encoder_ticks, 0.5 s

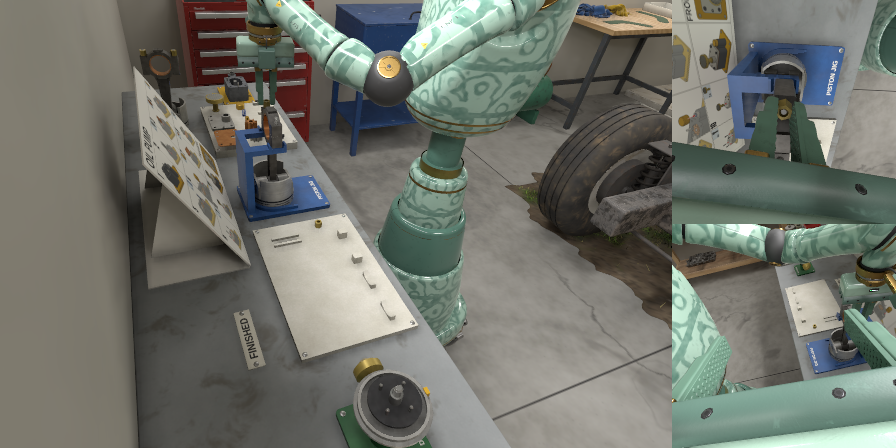R joints 59 42 -43 115 -84 79 -65, 365 -49 450, -17 90 -40, 98 21 6, 110. L joints 55 21 -44 86 111 -148 -161, 501 170 232, 0 0 -100, -99 -11 0, 13. Torso joints 514. Base. Camera 460 1061 612, -12 -77 -63, -99 9 8
2719,2530,1563,3356,1088,2951,1312,110,2675,2289,1549,3023,3309,361,213,13,514,0,0,2048

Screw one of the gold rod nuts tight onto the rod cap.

2719,2530,1563,3356,1088,2951,1312,110,2677,2290,1548,3022,3312,359,208,28,514,0,0,2048
